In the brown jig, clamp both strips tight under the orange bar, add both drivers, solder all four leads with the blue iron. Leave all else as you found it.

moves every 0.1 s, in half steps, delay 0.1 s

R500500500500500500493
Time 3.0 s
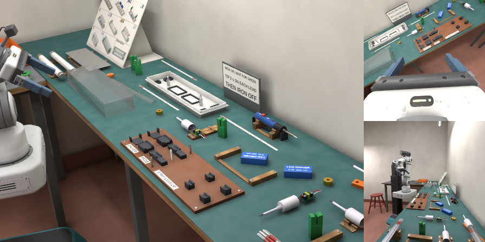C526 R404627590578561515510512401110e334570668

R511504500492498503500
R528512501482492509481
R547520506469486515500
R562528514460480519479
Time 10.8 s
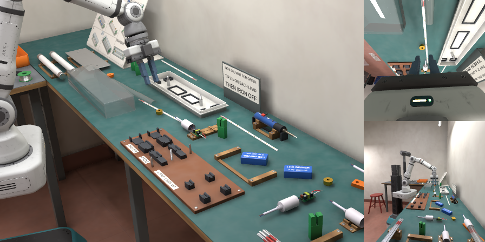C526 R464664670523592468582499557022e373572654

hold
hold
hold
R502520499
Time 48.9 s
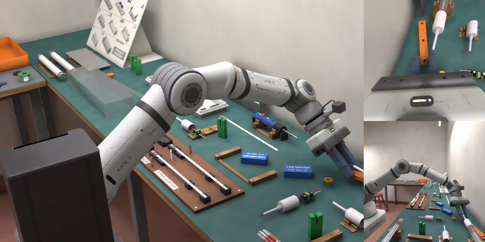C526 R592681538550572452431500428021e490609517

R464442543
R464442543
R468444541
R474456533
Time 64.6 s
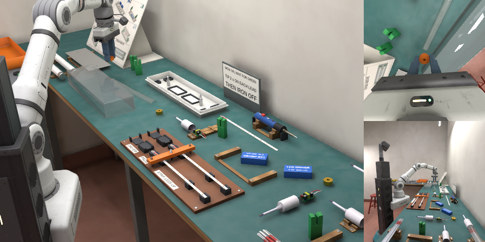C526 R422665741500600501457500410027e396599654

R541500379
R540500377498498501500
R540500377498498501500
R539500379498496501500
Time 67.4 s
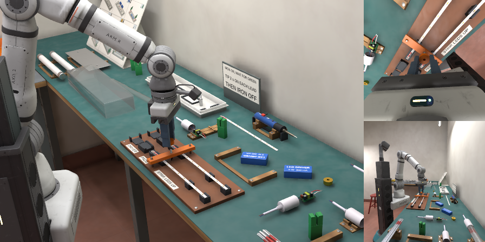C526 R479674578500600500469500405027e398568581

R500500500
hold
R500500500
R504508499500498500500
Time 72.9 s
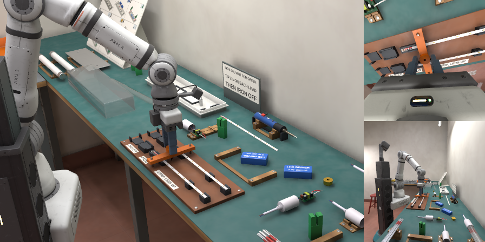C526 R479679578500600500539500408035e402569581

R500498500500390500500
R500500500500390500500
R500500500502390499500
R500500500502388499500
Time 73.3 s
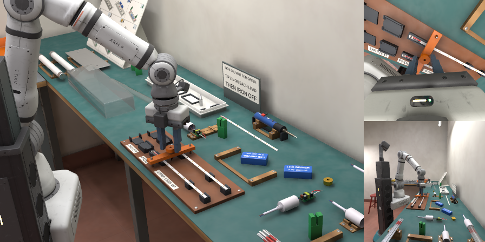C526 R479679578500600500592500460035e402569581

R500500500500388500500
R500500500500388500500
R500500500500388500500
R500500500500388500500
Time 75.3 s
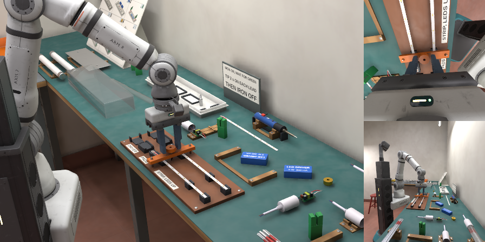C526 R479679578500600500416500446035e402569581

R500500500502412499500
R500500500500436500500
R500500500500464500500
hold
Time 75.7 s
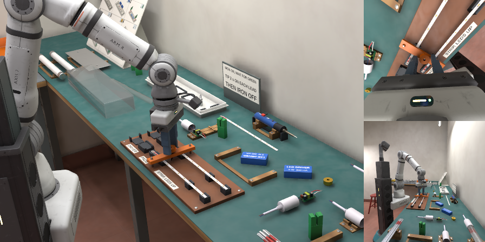C526 R479679578500600501465500406035e402569581

hold
R500498500500502500465
hold
hold
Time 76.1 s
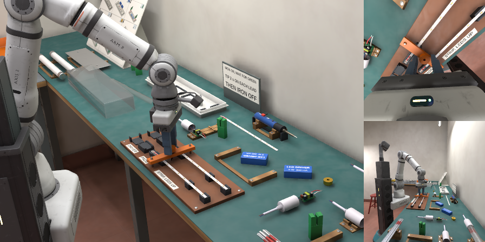C526 R479679578500600501470500404035e402569581

hold
hold
hold
R500500500500504500500
R500500500500522500500
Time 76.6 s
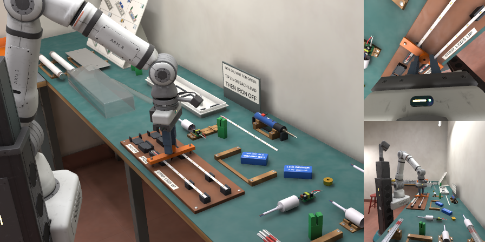C526 R479679578500600501470500405027e402569581

R500500500500546500500
R500500500500576500500
R500500500498600501500
R500500500498610501500
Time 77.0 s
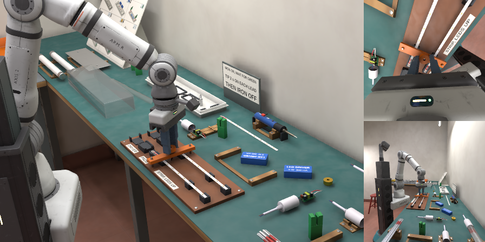C526 R479679578500600501441501419027e402569581

R500500500498612501500
R500500500498612501500
R498500501498612501500
R498500501498612501500
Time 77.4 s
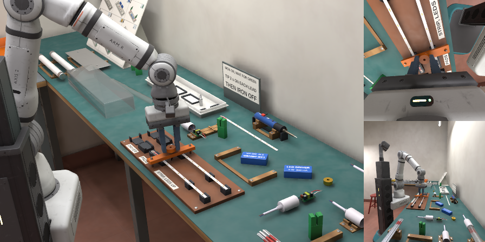C526 R479679578501600501401501487027e401569581

R498500501499612503500
R498500501501612502500
R498500501500612500500
R498500501501612502500
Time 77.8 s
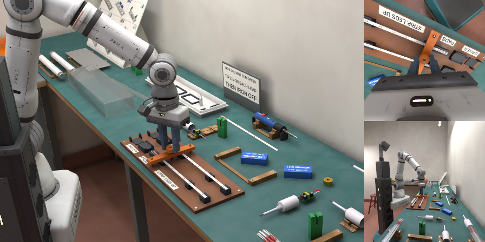C526 R480679578501600500423500564027e401569581

R498500501501612502500
R498500501500612500500
R498500501501612502500
R498500501501612502500
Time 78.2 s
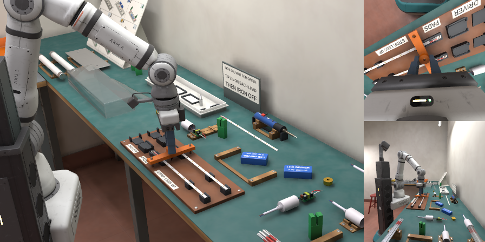C526 R480679578501600500495500600026e401569581

R498500501501612502500
R498500501498612501500
R499500503498612501500
R499500503501612502500
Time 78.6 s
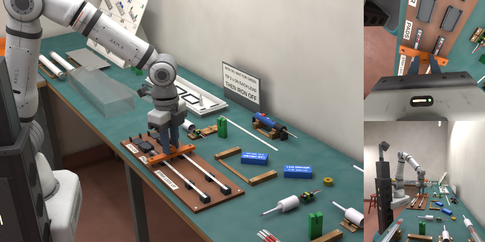C526 R480679578501600500569499572026e401569581

R499500503501612502500
R499500503501612502500
R499500503501612502500
R499500503501612502500
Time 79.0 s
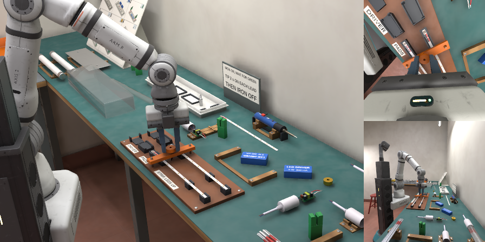C526 R479679578501600500600499498026e402569581

R499500503501612502500
R499500503501612502500
R499500503501608502500
R499500503501590502500
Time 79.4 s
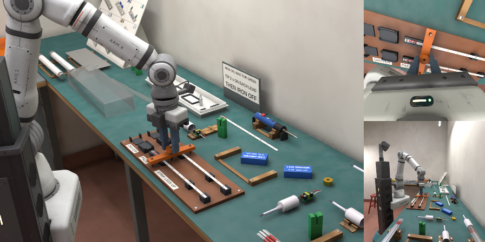C526 R479679578501600500567500426026e401569581

R499500503500566500500
R501500502500536500500
hold
hold
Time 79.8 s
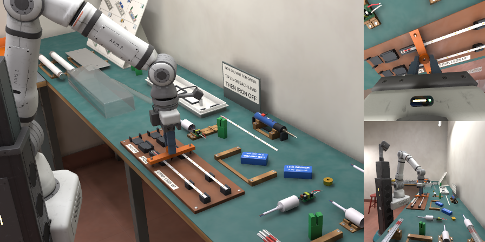C526 R479679578501600500523500403026e401569581

R501500502500500500510
R501500502500500500508
hold
hold
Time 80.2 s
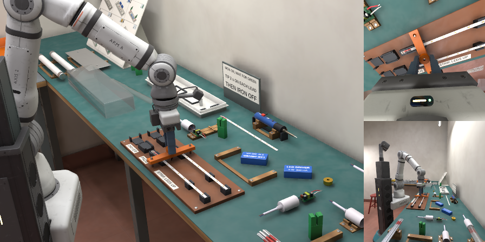C526 R479679578501600500522500402032e401569581

R500500500500496500500
R500500500500476500500
R500500500500452500500
R500500500500422500500
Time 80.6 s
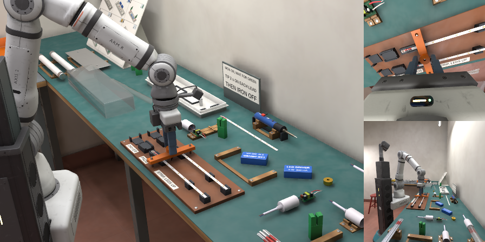C526 R479679578501600500533500406034e402569581

R500500500500400500500
R500500500500392500500
R500500500500390500500
R500500500500388500500
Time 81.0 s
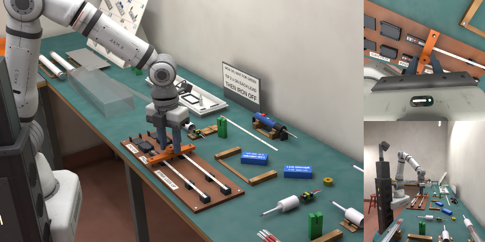C526 R479679578501600500587500451034e402569581

R500498500501388502500
R500498500503388501500
R500500500502388499500
R500500500502388499500
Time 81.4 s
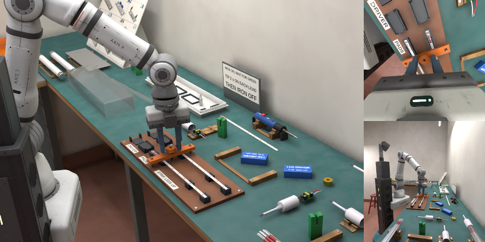C526 R479679578500600501595500531034e402569581

R500500500500388500500
R500500500500388500500
R500500500500388500500
R500500500500388500500
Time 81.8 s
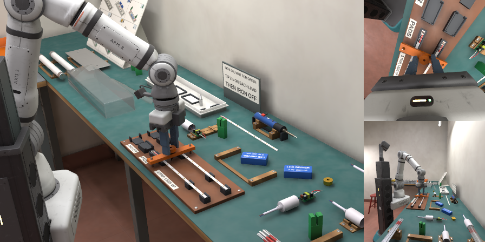C526 R479679578500600500542500591034e402569581

R500500500502388499500
R498500501502388499500
R500500500500388500500
R500500500500388500500
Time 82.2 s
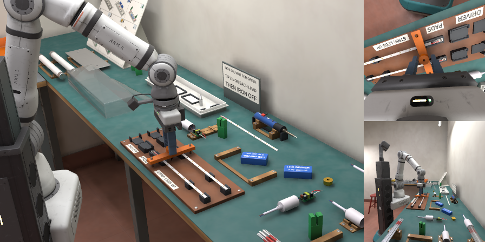C526 R479679578500600501462499593034e402569581

R500500500500388500500
R500498500502388499500
R500498500502388499500
R500500500500388500500
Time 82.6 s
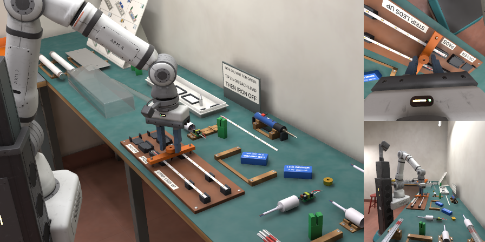C526 R479679578500600501406500535034e402569581

R500500500499388498500
R500500500502388499500
R500500500502390499500
R500500500500390500500
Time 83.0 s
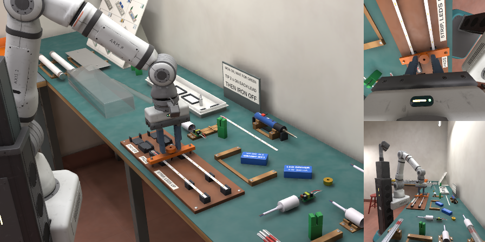C526 R479679578500600501411500455034e402569581

R500500500500392500500
R500500500500410500500
R500500500500434500500
R500500500500464500500
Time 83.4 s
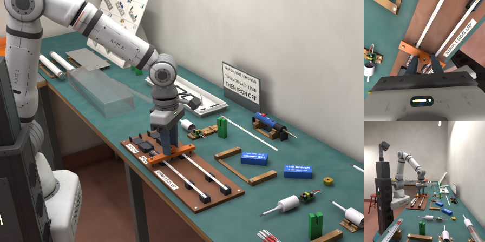C526 R479679578500600500461500408034e402569581

hold
hold
R500498500502502499465
hold
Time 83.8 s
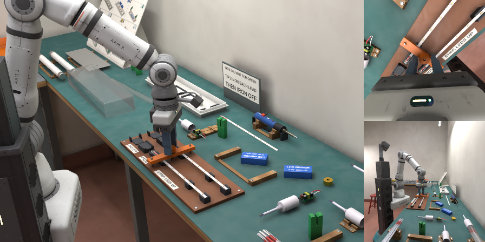C526 R479679578500600500471500404034e402569581

R500500500500500500500
hold
R500500500500504500500
R500500500500524500500
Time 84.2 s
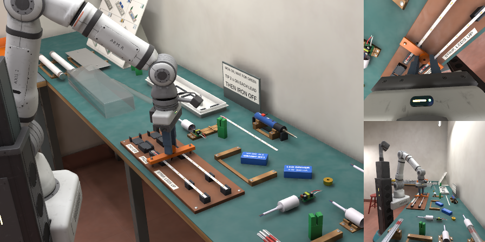C526 R479679578500600501470501404026e402569581

R500500500498548501500
R500500500498576501500
R500500500498598501500
R500500500498608501500
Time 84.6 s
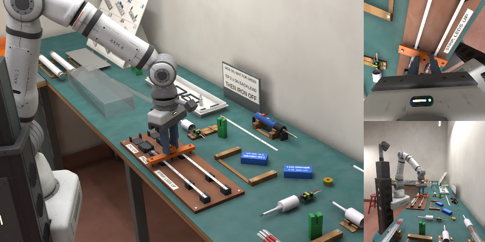C526 R479679578500600501434501425026e402569581

R500500500498612501500
R500500500498612501500
R498500501498612501500
R498500501501612502500
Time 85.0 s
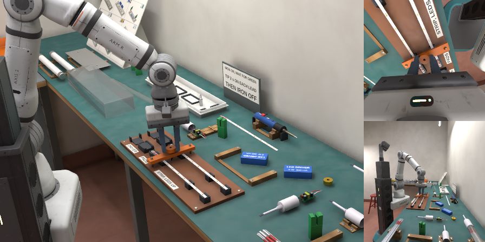C526 R479679578501600500400501497026e402569581

R498500501501612502500
R498500501501612502500
R498500501501612502500
R498500501501612502500
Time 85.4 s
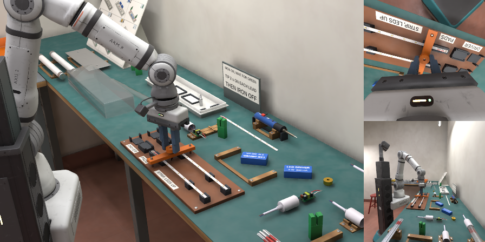C526 R480679578501600500430500571026e402569581

R498500501501612502500
R498500501501612502500
R498500501501612502500
R498500501501612502500
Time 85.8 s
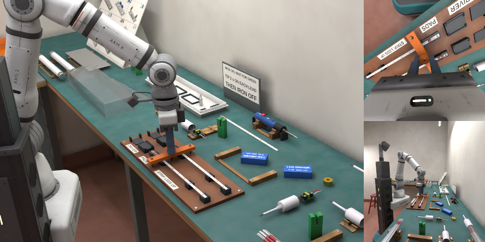C526 R480679578501600500504500600026e402569581

R498500501501614502500
R498500501501614502500
R499500503500612500500
R499500503498612501500
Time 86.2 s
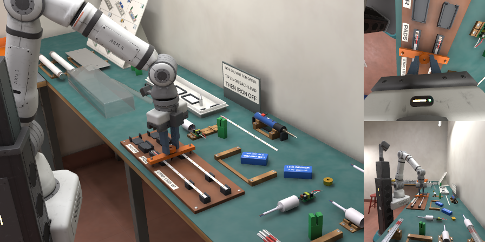C526 R480679578501600501577499564026e402569581

R499500503501612502500
R499500503501612502500
R499500503501612502500
R499500503500612500500
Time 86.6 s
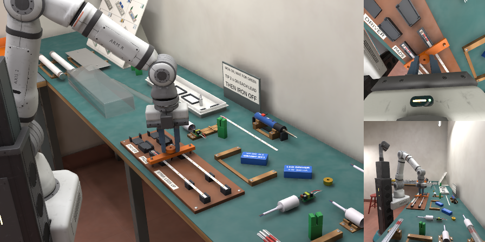C526 R479679578500600500599500488026e402569581

R499500503500612500500
R499500503501612502500
R499500503500608500500
R499500503500590500500
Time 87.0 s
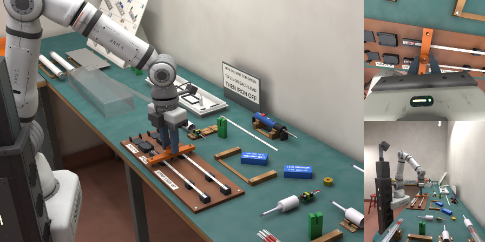C526 R479679578500600500559500419026e402569581

R499500503500566500500
R501500502500536500500
hold
hold
